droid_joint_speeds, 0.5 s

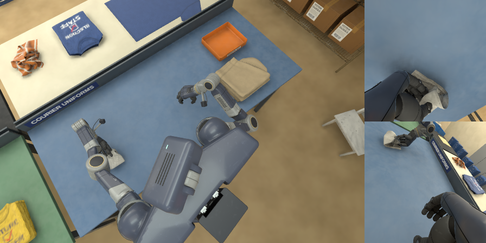R joints 106 55 -71 118 86 -90 -33, 333 -346 973, 0 0 -100, 79 61 0, 44, tips 15 17 124, 21 76 125, 4 76 125, -13 77 122, -28 79 109. L joints -4 73 -114 3 112 -111 -1, 475 164 857, -96 14 -23, -23 3 97, 4, tips 16 -41 123, 21 -60 125, 4 -60 125, -13 -56 121, -27 -58 109. Torso joints 580. Base. Camera 17 27 2016, 23 -24 -94, -74 -67 -1

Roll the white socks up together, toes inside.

[0.00, 0.00, 0.00, 0.00, 0.00, 0.00, 0.00, 0.54, 0.000, 0.000, 0.000, 0.000, 0.000, 0.000, 0.000, 0.000, 0.000, 0.000, 0.000, 0.000, 0.000, 0.000, 0.000, 0.03, 0.01, 0.04, 0.00, 0.00, 0.15, 0.06, 1.00, 0.000, 0.000, 0.000, 0.000, 0.000, 0.000, 0.000, 0.000, 0.000, 0.000, 0.000, 0.000, 0.000, 0.000, 0.000, 0.000, 0.000, 0.000, 0.000]
